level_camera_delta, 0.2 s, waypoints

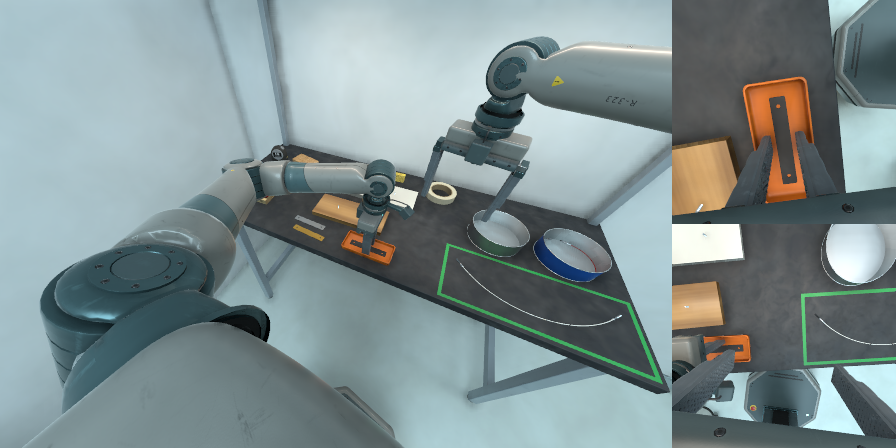R 273 348 394, 0 100 0, 79 0 -61, 128. L 102 577 443, 0 100 0, -44 0 -90, 31. Camera 1453, 0 73 68, 100 0 0

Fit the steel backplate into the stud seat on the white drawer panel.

R500500500500500500500 L500494500
